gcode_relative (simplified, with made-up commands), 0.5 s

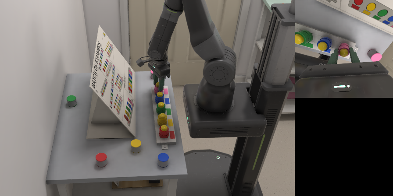R 279 -133 55, 0 0 -100, 42 -91 0, 36. Base. Camera 385 1047 1013, -4 -75 -66, -100 5 0

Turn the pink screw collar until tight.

G91 G1 X0.0 Y-0.1 Z0.0 A0.3 B0.2 C-3.8 S29.0
